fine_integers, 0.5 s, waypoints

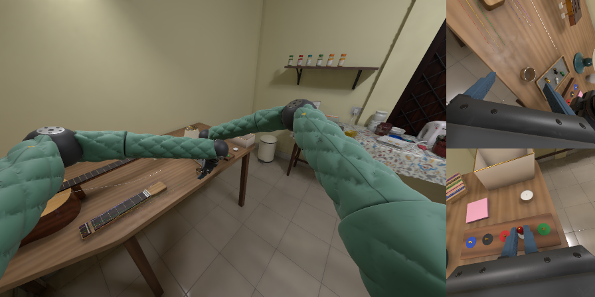R 1026 -245 59, 42 -57 -70, -82 -58 -2, 13. L 800 -77 89, 51 33 -80, 85 -35 40, 100. Camera 154 -24 581, 84 -22 -50, -25 -97 0
102579,-24549,5859,23267,-12220,9853,1341,80041,-7743,8890,23445,17717,9890,10000

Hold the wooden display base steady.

102550,-24724,5463,23109,-12153,9997,855,87147,-19873,5543,25903,9506,17836,10000
